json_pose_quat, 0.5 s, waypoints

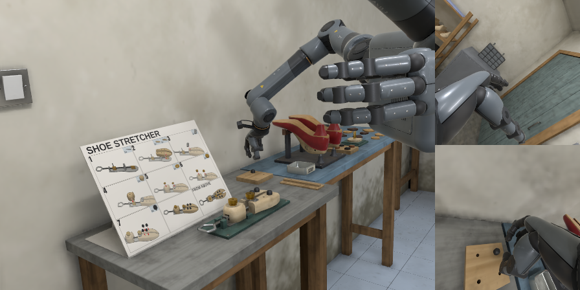R 379 -597 73, 1 0 -100, 15 -99 0, 12, tips 17 26 107, 26 67 109, 6 44 75, -13 40 67. L 375 424 430, 88 -48 -5, -48 -88 1, 96, tips 17 13 122, 29 -106 123, 6 -107 125, -18 -107 121. Base. Camera 532 894 465, -1 -98 -22, -100 3 -6
{"right": {"position": [0.379, -0.597, 0.073], "rotation": [0.002, -0.997, -0.075, -0.003], "gripper": 0.012, "thumb": [0.017, 0.026, 0.107], "index": [0.026, 0.067, 0.109], "middle": [0.006, 0.044, 0.075], "ring": [-0.013, 0.040, 0.067]}, "left": {"position": [0.375, 0.424, 0.430], "rotation": [0.174, 0.704, -0.176, 0.665], "gripper": 0.096, "thumb": [0.017, 0.013, 0.122], "index": [0.029, -0.106, 0.123], "middle": [0.006, -0.107, 0.125], "ring": [-0.018, -0.107, 0.121]}, "base": [0.000, 0.000, 0.000]}

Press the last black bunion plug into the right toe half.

{"right": {"position": [0.379, -0.604, 0.062], "rotation": [0.000, -0.997, -0.075, -0.005], "gripper": 0.013, "thumb": [0.017, 0.027, 0.107]}}
